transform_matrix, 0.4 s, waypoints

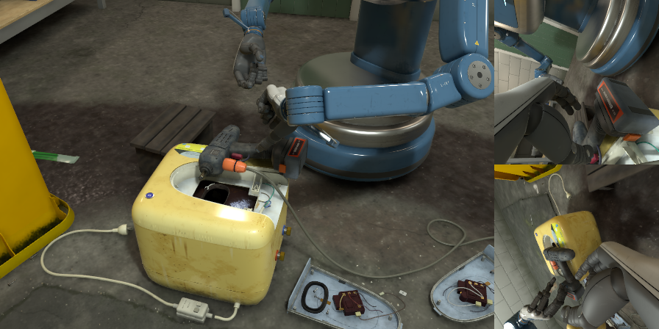R 523 -39 471, 41 90 16, 42 -3 -91, 42, tips 22 22 177, 21 110 178, 9 62 105, -14 57 94, -31 56 85. L 658 177 407, 21 -54 -82, 82 55 -15, 81, tips 21 -15 177, 34 -118 178, 9 -118 178, -14 -57 94, -30 -55 85. Camera 1330 916 1076, -50 -61 -61, -77 63 0
right matrix: 0.809 0.423 0.409 0.523 -0.437 -0.033 0.899 -0.039 0.394 -0.906 0.158 0.471; gripper: 0.042; thumb: 0.022 0.022 0.177; index: 0.021 0.110 0.178; middle: 0.009 0.062 0.105; ring: -0.014 0.057 0.094; little: -0.031 0.056 0.085
left matrix: -0.531 0.820 0.213 0.658 0.638 0.553 -0.536 0.177 -0.557 -0.149 -0.817 0.407; gripper: 0.081; thumb: 0.021 -0.015 0.177; index: 0.034 -0.118 0.178; middle: 0.009 -0.118 0.178; ring: -0.014 -0.057 0.094; little: -0.030 -0.055 0.085

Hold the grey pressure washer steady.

right matrix: 0.809 0.423 0.408 0.523 -0.436 -0.034 0.900 -0.039 0.394 -0.905 0.157 0.471; thumb: 0.022 0.023 0.177; middle: 0.009 0.062 0.106; ring: -0.015 0.057 0.094; little: -0.030 0.056 0.085
left matrix: -0.529 0.821 0.216 0.656 0.641 0.553 -0.532 0.170 -0.556 -0.143 -0.819 0.394; gripper: 0.082; middle: 0.010 -0.118 0.178
